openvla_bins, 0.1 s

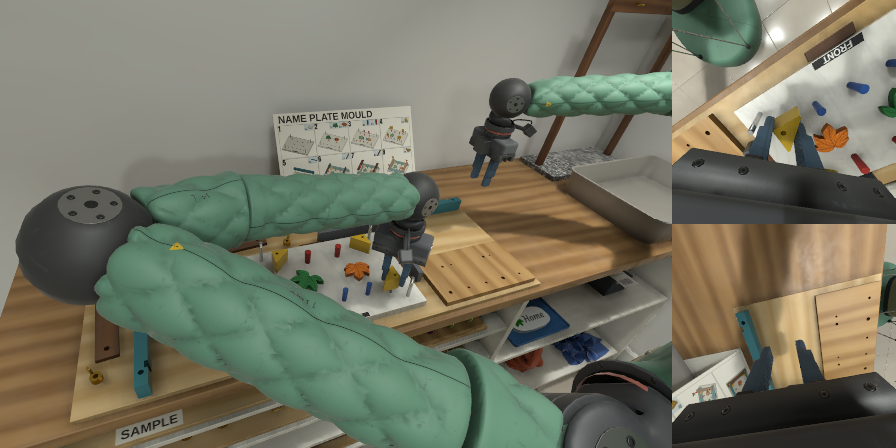R 378 -122 987, -9 79 60, 38 59 -72, 33. L 125 114 813, -9 79 60, -92 -30 26, 28. Camera 647, 9 -79 -60

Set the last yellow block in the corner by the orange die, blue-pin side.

128 128 128 128 128 128 76 128 129 129 128 128 128 0
